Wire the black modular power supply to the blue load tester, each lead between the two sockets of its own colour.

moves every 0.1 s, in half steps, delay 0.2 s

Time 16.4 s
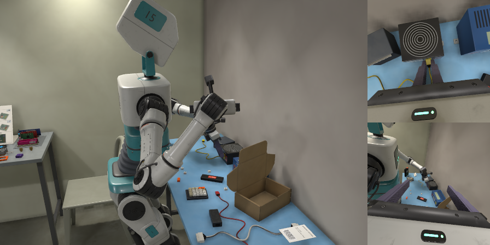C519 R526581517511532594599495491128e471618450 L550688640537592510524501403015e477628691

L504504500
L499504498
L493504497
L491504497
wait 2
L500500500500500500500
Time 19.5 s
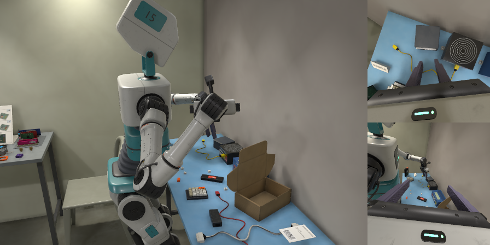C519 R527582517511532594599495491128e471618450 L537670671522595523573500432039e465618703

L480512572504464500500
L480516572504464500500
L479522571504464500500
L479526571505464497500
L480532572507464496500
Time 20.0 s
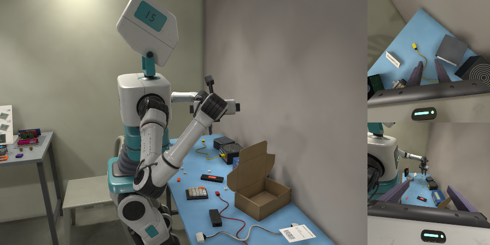C519 R527582517511532594599495491128e471618450 L531673691512594532592501461039e457616707

L483536566506468498500
L488540551506478498500
L492542536503486498500
L495540522502492499500
L499532513
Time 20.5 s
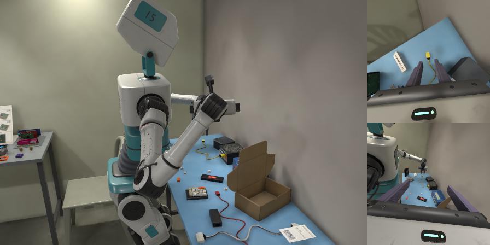C519 R527582517511532594599495491128e471618450 L527682708504592538599500488039e453617707

L500516504
hold
hold
hold
hold
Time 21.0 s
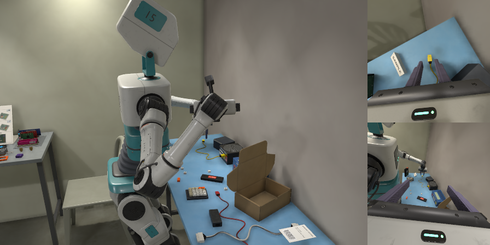C519 R527582517511532594599495491128e471618450 L527688710504592539600500490039e453618706

L503506505502504499500
L507514510503506498500
L505518511503506501500
L505520508
L504522507502502499500
L502520503
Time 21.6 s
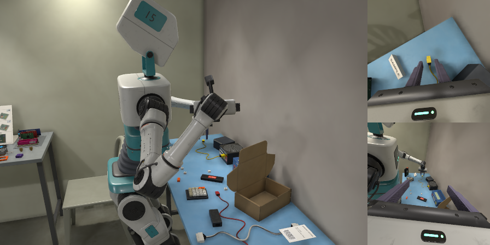C519 R527582517511532594599495491128e471618450 L528691712505591540599500486039e453619706

L499510503500500500500
hold
hold
L500500500500500500476
hold
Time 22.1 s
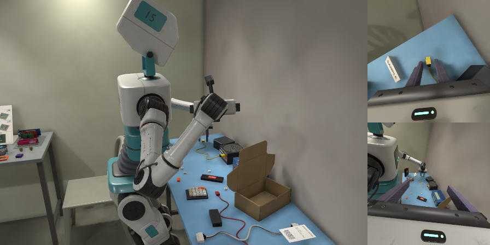C519 R527582517511532594599495491128e471618450 L528694713506591540599500486039e453620706

hold
hold
hold
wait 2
L500506500
L500512500
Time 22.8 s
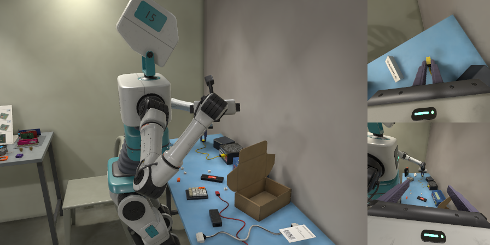C519 R527582517511532594599495491128e471618450 L528694713506591540599500486015e453620706

L500518500
L498524501
L496524500
L493524500499500503484
hold
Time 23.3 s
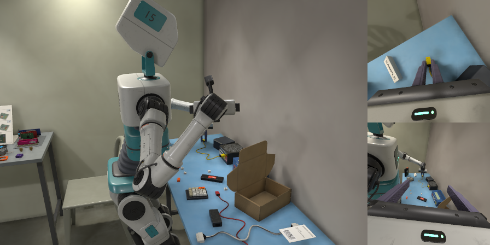C519 R526582516511531594599495491128e471618450 L529694713507591541599499486017e453620705

hold
hold
hold
hold
hold
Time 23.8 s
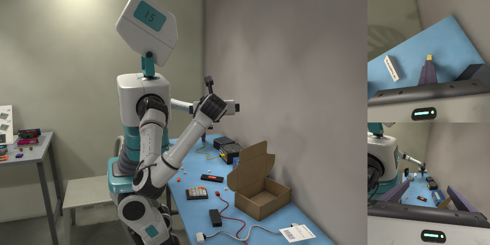C519 R526582516511531594599495491128e471618450 L529694712507591541599499486000e453621705

hold
L498506504
L498492501498502504539
L498474497498510504500
L500462493497518502500
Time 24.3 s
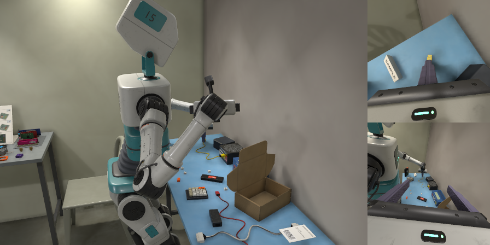C519 R527582517510532594599495491128e471618450 L529694712506591541599500485000e453620705

L500468493498518501500
L500482496499514503500
hold
L500498500500502500500
hold
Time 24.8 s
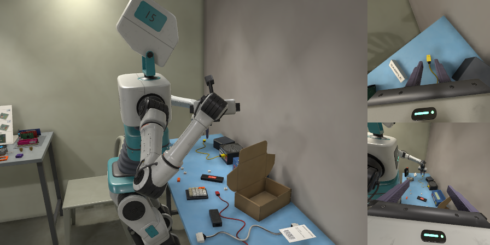C519 R527581517511532594599495491128e471618450 L529687711510592538596501473039e451616708

hold
hold
L500514504500502500500
L502526511502504499500
L503530512
L502526511e500500500
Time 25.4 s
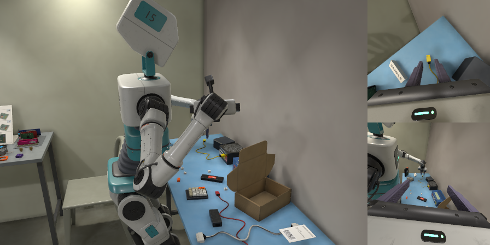C519 R527581517511532594599495491128e471618450 L529689712511592538596501472039e451617708

L503524508
L503520505
L501514502
hold
hold
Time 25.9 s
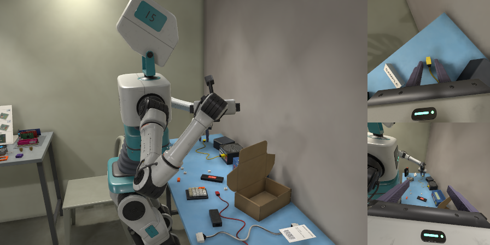C519 R527582517511532594599495491128e471618450 L529696714511591539596501471039e451618707

L500500500499500498461
hold
hold
hold
hold
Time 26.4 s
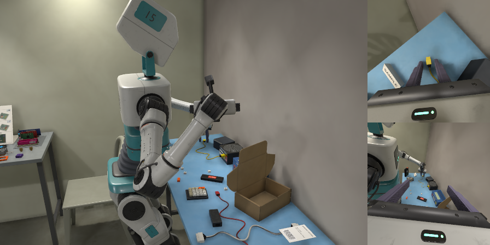C519 R526582517511532594599495491128e471618450 L529696714512592539596500471033e451618707

hold
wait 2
L498482494
L497462485
L498448468500504500500
L497446447498508501500
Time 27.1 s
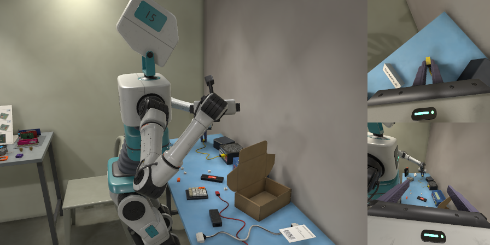C519 R527582517511532594599495491128e471618450 L529693713512591539596500471015e450617708

L499454422497512502500
L502462401497516502500
L504466392497518502500
L507468393497518502500
L511470393497520502500
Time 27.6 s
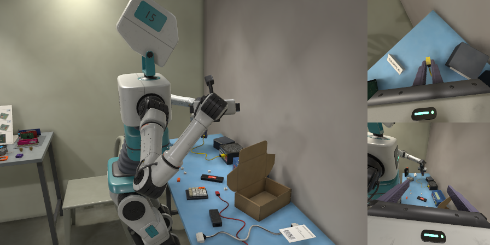C519 R527582517511532594599495491128e471618450 L529681694516592536592500461015e455618707

L516470392497524502500e565510475
L524470394498526504500e577488479
L530472395498528504500e585474476
L535474396497530502500e584468472
L541474397497532502500e584468464
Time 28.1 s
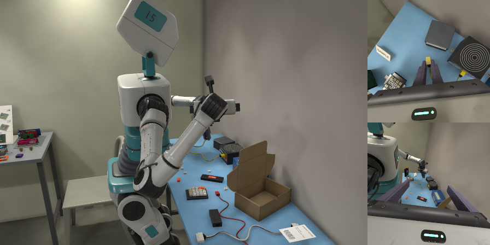C519 R527581517511532594599495491128e471618450 L534672664521593530581501442015e473618700

L544476398498534501500e580472455
L546478399501536502500e579468449
L548480397500536500500e571472444
L548486397500534500500
L541494395499532498500
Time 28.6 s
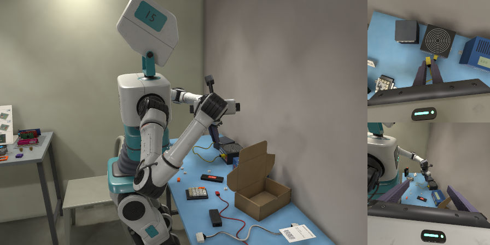C519 R527581517511532594599495491128e471618450 L543666639526594523562502421015e491611690

L536502393501528497500
L530512392500524496500
L524522394500520496500
L515532395500516496500
L509540396500512496500
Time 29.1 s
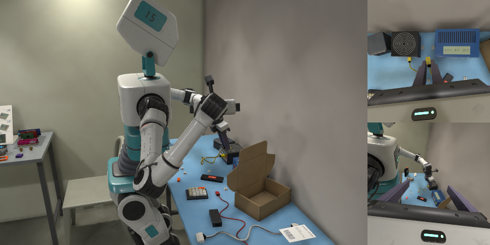C519 R527582517511532594599495491128e471618450 L555666608533593515536503407015e508610665

L506544399497510495500
L504548402497508495500
L503546412497506495500
L505544427498506497500
L512542456
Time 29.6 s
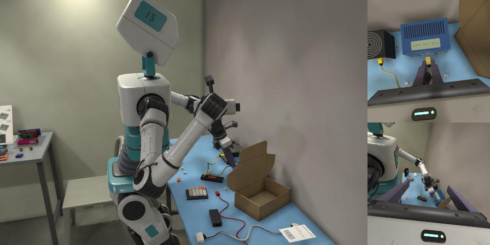C519 R527582517511532594599495491128e471618450 L557678580538592512526501404015e511616643

L519540481499502498500
L525530498
L529518508
L520508506
hold
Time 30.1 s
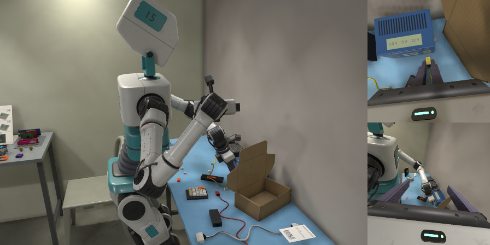C519 R527582517511532594599495491128e471618450 L561688572539591510524501403015e510619636

hold
hold
hold
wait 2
L501498502
L507498503
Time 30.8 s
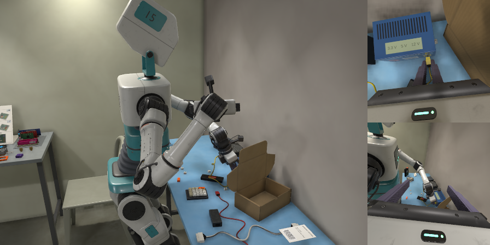C519 R527582517511532594599495491128e471618450 L563688573539591510524500403015e510618636

L509500503
L511500502498500501500
L511500502
L512498504501500497500
L515498505
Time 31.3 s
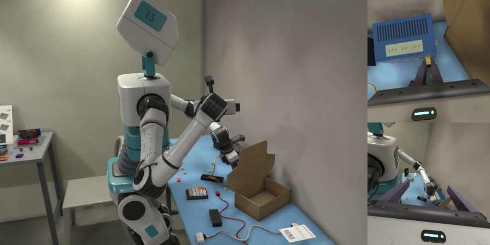C519 R526582517511532594599495491128e471618450 L565688573538592509524500403015e510618636

L519498507501498494500
L522498507
L524496508503500493500
L524496508502500492500
L530496509
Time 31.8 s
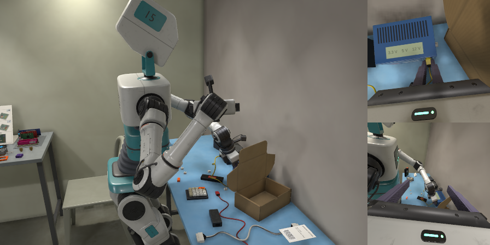C519 R526581517511532594599495491128e471618450 L566688574539592510524500403015e511618635

L535496510502500489500
L539494513
L544494512501498487500
L549494513502498484500
L553494516
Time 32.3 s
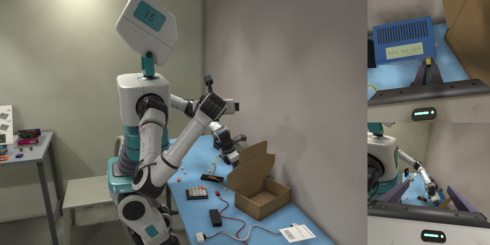C519 R526581517511532594599495491128e471618450 L566688574539592510524501403015e511617635

L559492517
L503504501500500500500
hold
L504504500
hold
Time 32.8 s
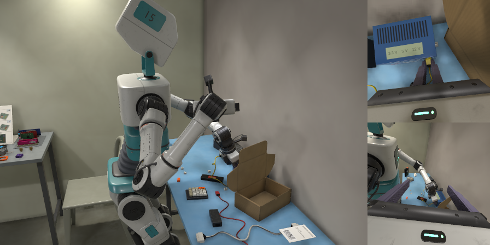C519 R527582517511532594599495491128e471618450 L566688574538592510524501403015e511618635

hold
hold
L499504498
L493504497
L491504497
hold
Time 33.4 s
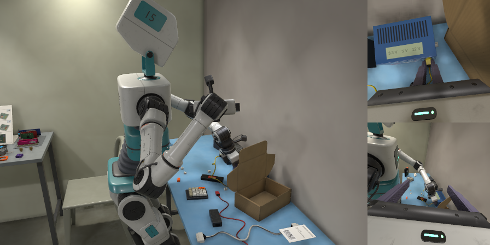C519 R527582517511532594599495491128e471618450 L566688574539591511524501403015e511618635

hold
L500500500500500500500
hold
hold
hold
L500500500500500500511
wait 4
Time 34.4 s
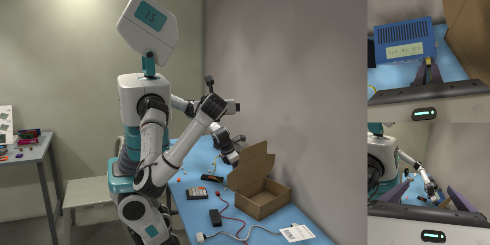C519 R527582517511532594599495491128e471618450 L566688574540591511524501403015e510618636

hold
R502506499498502501460 L494494499499500503500
R507522496494506502460 L486478497
R513544491488512503460 L481462500
R525568486481520508500 L478450514
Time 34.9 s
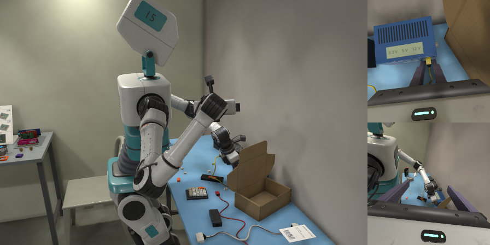C519 R527583517511533594599495490128e471618451 L566687574539591510524501403026e511617636

R531586482477526508460 L476446537
R536596479477528508470e460518512 L474448567
R538598478477530508500e455516512 L471454588500498500500
R541602476478532507500e455518515 L469456596
R545604473481532508500 L469458596503498501500
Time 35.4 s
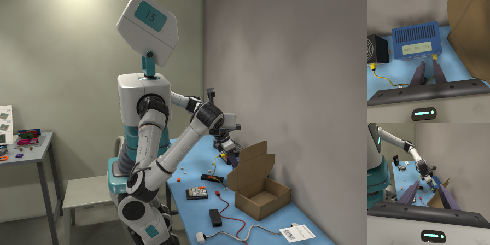C519 R535604512527550582595498470066e462623454 L559674584540591510524500403026e511613652

R545604471484532508500 L469458596503496501500
R545602471487530509500 L469458599
R548600471490524511500 L468462602500498500500
R553598471493520514500 L470466601500498500500
R559596469495520518500 L470468601
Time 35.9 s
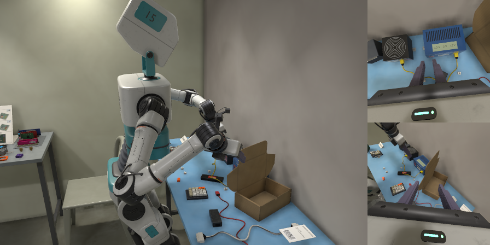C519 R547632505543564564583499444066e453628458 L551662610540591511526500403026e503608677

R564590470493524519500 L468470602503498501500
R569580474491528520500 L468472602502496499500
R572570479490530521500 L468476602
R573560484489532519500 L468480604502498499500
R570552486488534518500e572452475 L468484604502498499500e394468561
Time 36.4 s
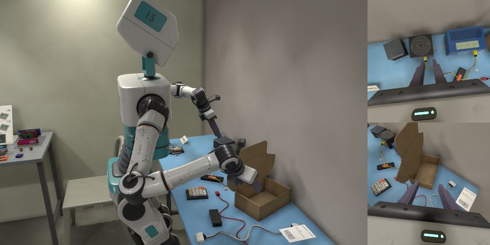C519 R563656497543575551569509428066e464623453 L542653637541590512528500404026e483602700

R569544489488534515500 L466486603e392464551
R566538491487534513500 L470486601500498500500
R561534491489534509500 L470492593500498500500
R556528490490532507500e565478505 L473494587502498499540
R556530487489532505500e558524524 L471494588502498499540
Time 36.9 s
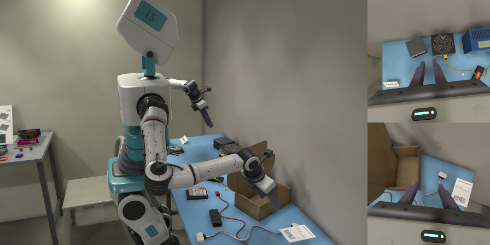C519 R581670494543586528543509410066e484610449 L534649665542590513529500404026e453594714

R561534487489534505500e558556541 L469496596500496500540
R555540493491528504500 L470496601500496500540
R546542497492520503500 L469498599502498499540
R531544499496514500500 L473498584501500497540
R519540500 L480498561501500497540
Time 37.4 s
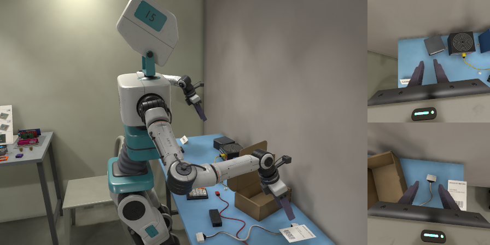C519 R596680492543590509516502401066e499621458 L526648691542589514531500405054e428585714

R509526499499502498500 L488500534500498500540
R504510500 L496502512501498502524
hold
R500500500
hold
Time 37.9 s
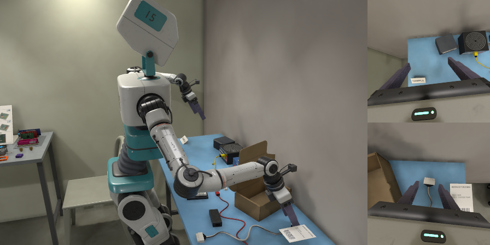C519 R600687492544590505512500401066e500625462 L522648702543589515532500405128e421583713

hold
hold
Re505486492
Re511466483
Re513456480
Re512456482
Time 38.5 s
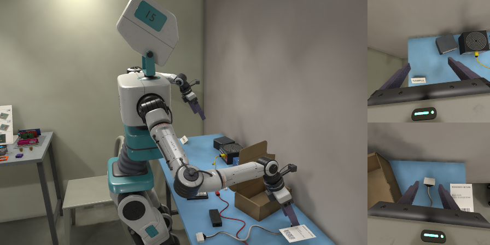C519 R600687492544590505512500401066e501621460 L522648702543589515532500405128e421583713

Re515456486
Re514458489
Re513464491 L500500500
Re512466492
Re511470495
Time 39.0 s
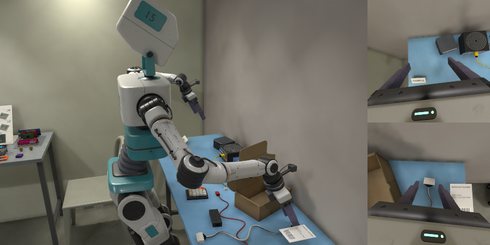C519 R600687492544590505512500401066e505610456 L522648702543589515532500405128e421583713

Re511474498
Re511472498
Re511474498
Re509476499
hold
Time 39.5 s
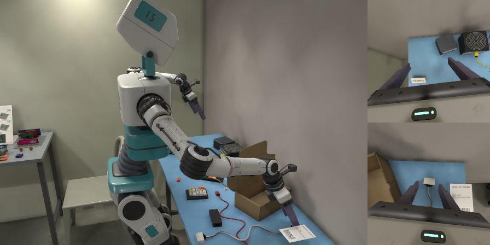C519 R600687492544590505512500401066e507602455 L522648702543589515532500405128e421583713

Re508488502
hold
hold
hold
R500500500
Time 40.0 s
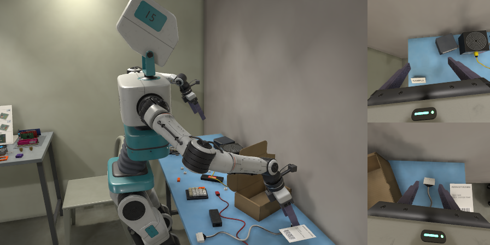C519 R600687492543590505512500401066e509600455 L522648702543589515532500405128e421583713

R502504499
R509516499
R512526500
R510528501
R509526499
R507524500
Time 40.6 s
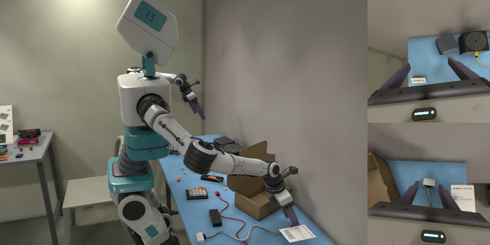C519 R601691492543590505512500401066e510602457 L522648702543589515532500405128e421583713

R506518501
R503510501
hold
hold
R500500500500500500460
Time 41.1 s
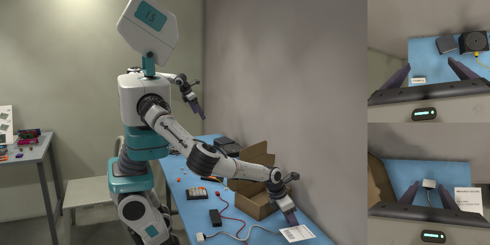C519 R603696492544590505512500401066e512604458 L522648702543589515532500405128e421583713

R500500500500500500460
R500500500500500500460
hold
R500498500500500500460
R500500500500500500490
R500500500500500500490
R500500500500500500490
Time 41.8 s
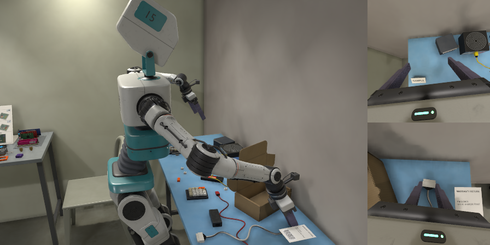C519 R603696492544590505512500401043e512604458 L522648702543589515532500405128e421583713

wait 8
R494482499
R487460499
R479440501499496503500
R472426504499492506500
R463414510500486507500
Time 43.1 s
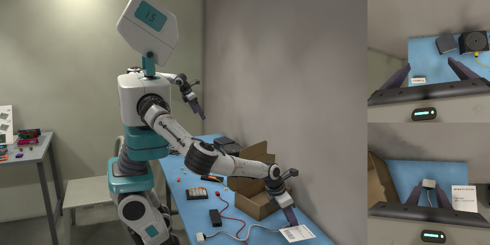C519 R600688492543590505513500401043e509600455 L522647702543589515532500405128e421583713

R455406515499482510500
R452404517500478512500
R453402519501478513500
R453400516501480513500
R452400514502480511500
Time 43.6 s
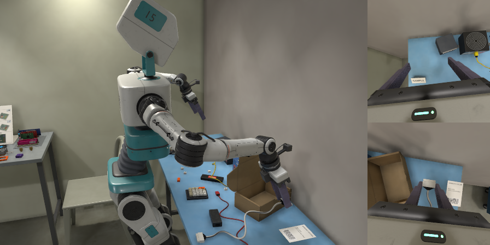C519 R589663495534593511529501404043e501591450 L522648702543589515532500405128e421583713

R452400510504484509500
R456400505505488508500
R457398499505494508500
R458398494507500507500
R461398487509506506500
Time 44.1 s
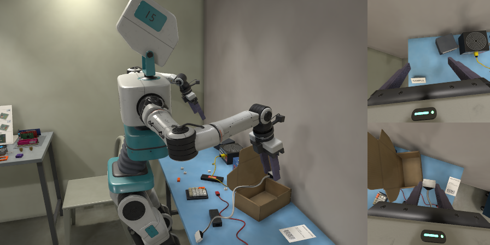C519 R576635497525595518540507409043e495585447 L522648702543589515532500405128e421583713

R464398478510514505500
R465400472511522502500
R468402476511526502500
R464406500507528503500
R463414531502526503500
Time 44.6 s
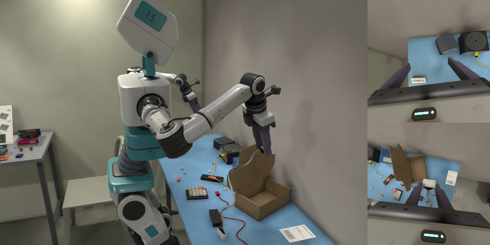C519 R566608492526594523526516405043e490582446 L522647702543589515532500405128e421583713

R463434564497520502500
R467456586494514502500e579492534 Le500502500
R473472598492510503500e577470541
R474482603489506502500e573454546
R475490605489502502500e571450554
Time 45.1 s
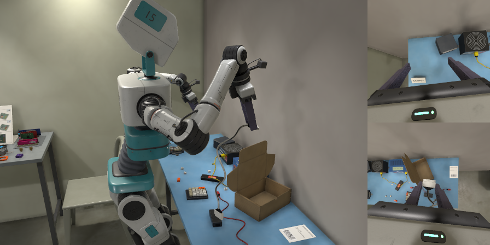C519 R557592509529595516509514401043e507579453 L522647702543589515532500405128e421583713

R478494605489502502500e566442562
R479498607489502502500e558432567
R480500608489502502500e548426571
R480502606492502503500e536422577
R480502606493504504500e524416582
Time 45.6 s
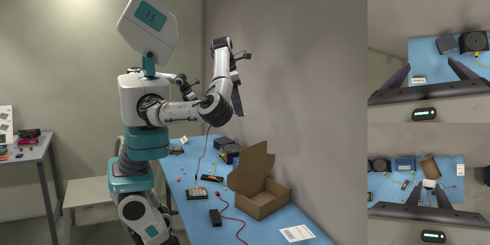C519 R551591537527596503506502400043e524562470 L522647702543589515532500405128e421583713

R480502606495508503500e514416588
R481502607498512504500e507422596
R484504608500516504500e505434599
R484506608500518504500e508452604
R484506608503522505500
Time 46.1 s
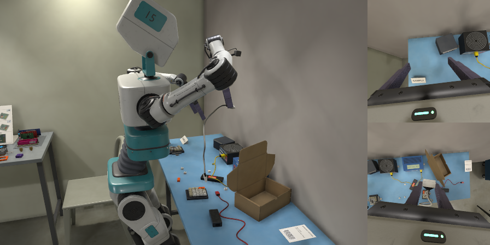C519 R546592566524597495496496400043e528541496 L522647702543589515532500405128e421583713

R485508610505526504500
R484510608508530505500
R485510602509534503500
R487510594510536505500
R489512586510536505500
